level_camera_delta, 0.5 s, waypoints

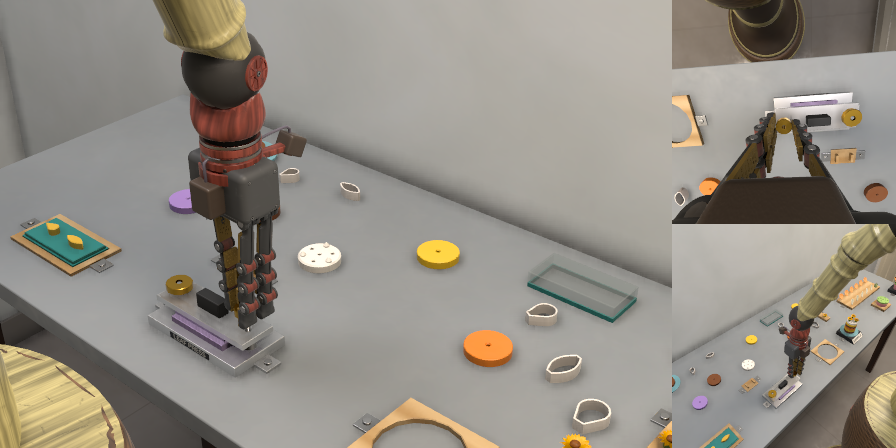R -120 657 941, 0 100 0, -71 0 70, 25. Base. Camera 737, -1 51 86, 100 3 0

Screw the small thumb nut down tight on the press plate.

R500509501500500500495
